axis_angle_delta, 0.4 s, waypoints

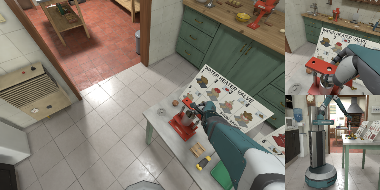R 114 602 1066, -38 34 -86, 68 73 -1, 19, tips 15 23 124, 15 70 125, 7 45 63. Base. Head 102 56. Camera -75 243 1648, -12 55 -83, 98 21 0

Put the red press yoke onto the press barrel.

position: 0.1 -0.2 -0.2; rotation: -0.88 -0.15 -0.45 0.2; gripper: 0.4; thumb: 0.2 2.3 -0.7; index: 0.3 -2.3 -0.7; middle: 0.0 0.0 0.1
base: 0.0 0.0 0.0
head: -0.1 0.0
